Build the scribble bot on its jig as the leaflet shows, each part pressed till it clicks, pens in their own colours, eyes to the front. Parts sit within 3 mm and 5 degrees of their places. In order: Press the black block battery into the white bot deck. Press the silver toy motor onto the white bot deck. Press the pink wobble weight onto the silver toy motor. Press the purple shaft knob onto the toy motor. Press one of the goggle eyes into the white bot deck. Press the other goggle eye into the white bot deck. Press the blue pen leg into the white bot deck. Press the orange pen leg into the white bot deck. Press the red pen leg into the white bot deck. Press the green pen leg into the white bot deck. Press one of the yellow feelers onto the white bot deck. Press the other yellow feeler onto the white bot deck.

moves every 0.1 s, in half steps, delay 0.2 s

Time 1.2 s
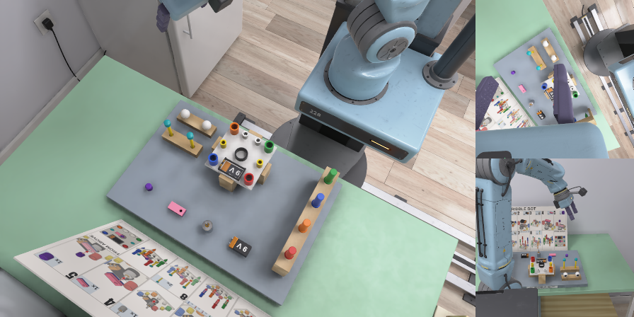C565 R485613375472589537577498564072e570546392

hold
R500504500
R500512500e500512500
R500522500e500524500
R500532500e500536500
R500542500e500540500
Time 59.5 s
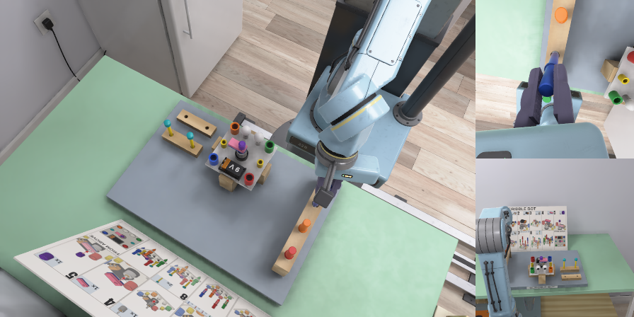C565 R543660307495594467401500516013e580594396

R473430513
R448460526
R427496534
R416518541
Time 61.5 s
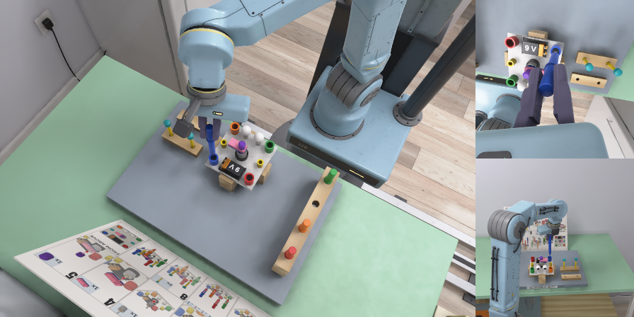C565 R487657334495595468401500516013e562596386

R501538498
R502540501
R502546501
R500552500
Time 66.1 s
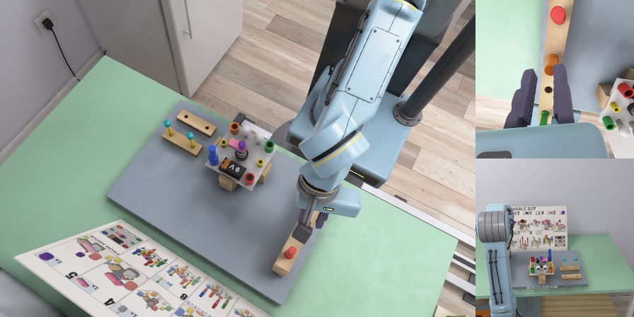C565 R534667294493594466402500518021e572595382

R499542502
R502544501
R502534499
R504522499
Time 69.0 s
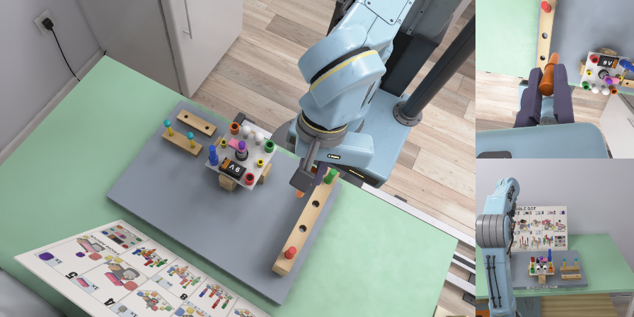C565 R529634303494594466402500518013e575594390

R451532583
R449530585
R451530585
R451532583
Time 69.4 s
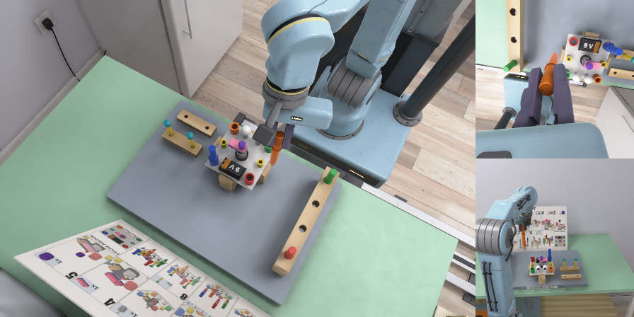C565 R518640321493594466402500518013e578594398

R451530583
R451530583
R456536576501500498500
R462540564
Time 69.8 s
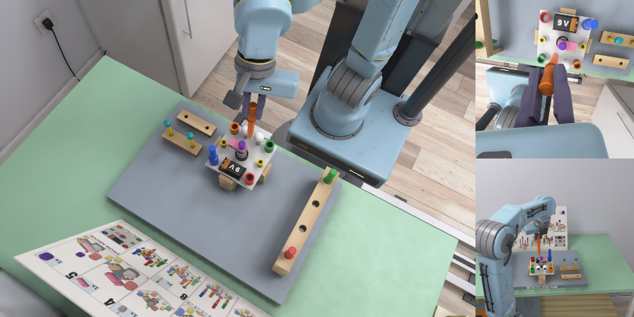C565 R506647342493594466402500518013e580594401

R475536540
R487530521
R496518507
hold
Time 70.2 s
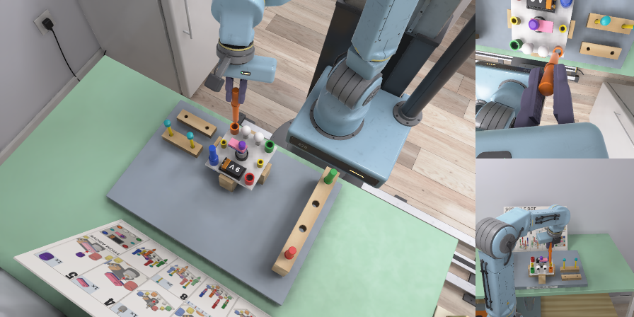C565 R499655354494594466402500518013e578594400

hold
R501500498
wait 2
R500514500
R501530498
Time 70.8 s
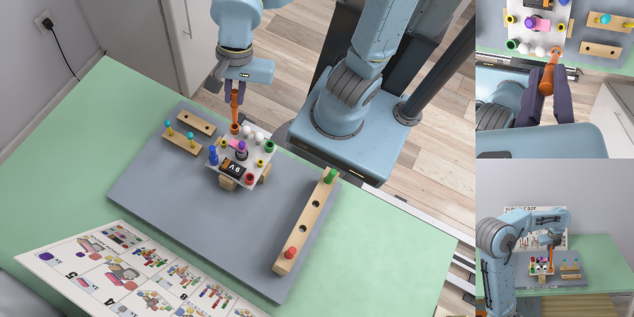C565 R499656354494594466402500518013e577594400

R501538498
R500540500
R500546500
R500552500
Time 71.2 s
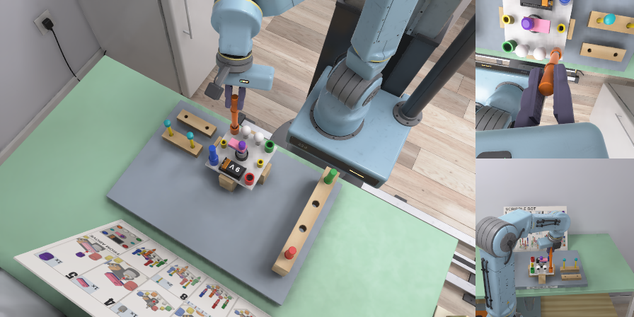C565 R499662354494594466402500518013e576594399

R500554500
R500550500
R500540500
R500528500
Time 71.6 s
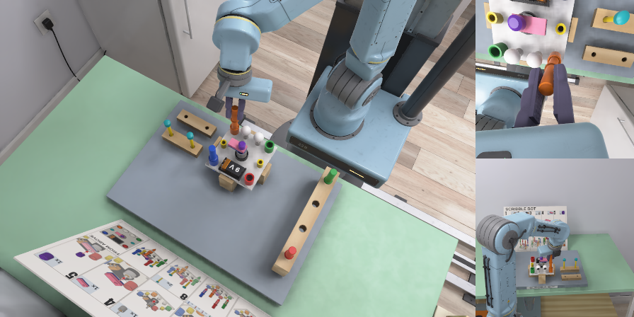C565 R499671354494594466402500518013e573594397

R502520501
R500516500
R500518500
hold
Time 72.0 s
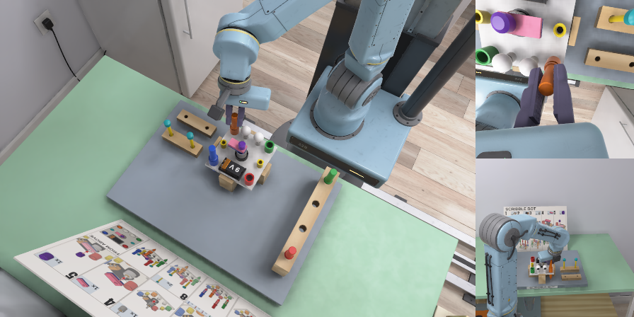C565 R498679354494594466402500518013e571594395

R501508498
R501500498
hold
hold
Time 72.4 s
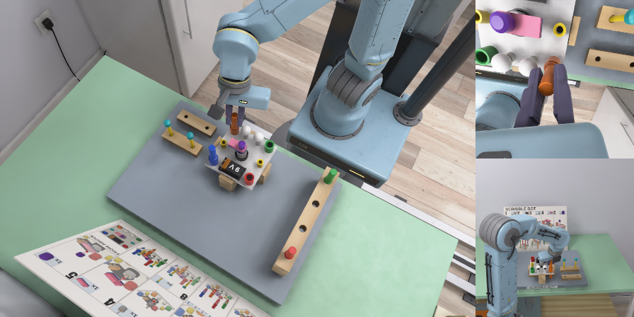C565 R498679354494594465402500518013e571594394

R502500501500500500510
R502500501499500502508
hold
R501500498
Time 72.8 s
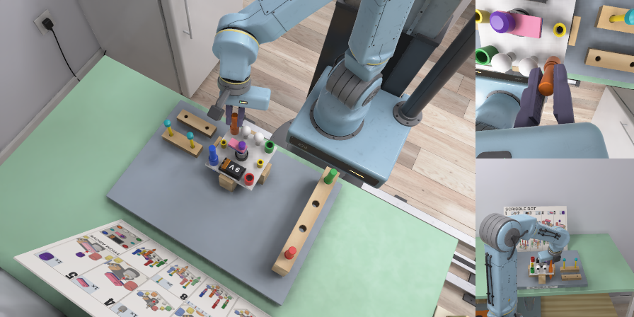C565 R499679354494594466402500518016e571594395

R501498498
R501494498
R498488499
R498474501
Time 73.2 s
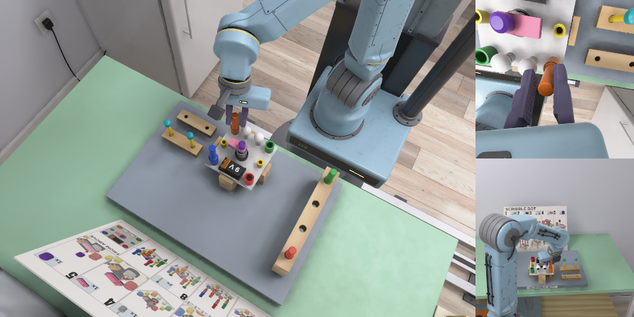C565 R498679354493594466402500518021e571594395

R500458500
R501436496
R504422489
R514436460
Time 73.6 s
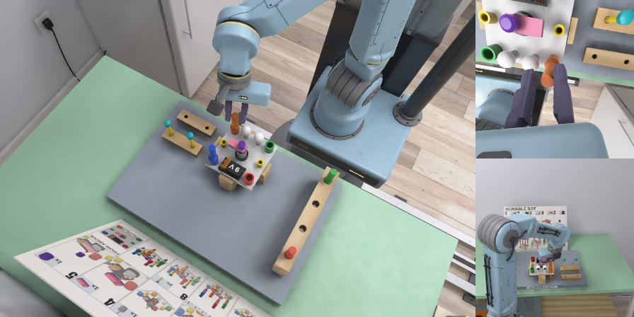C565 R498673354493594466402500518021e573594396

R526460430
R532486409
R535500406
R536506402
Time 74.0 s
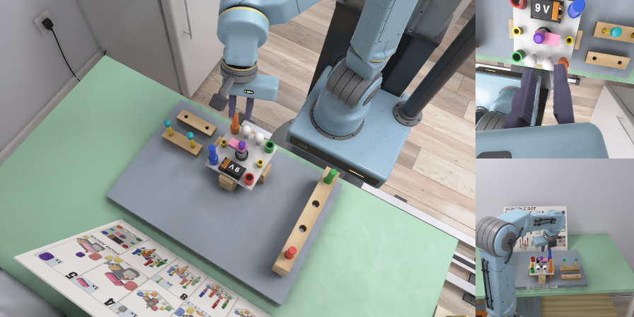C565 R501661348493594466402500518021e576594399

R535506406
R535508406
R536508404
R536506404498500501500
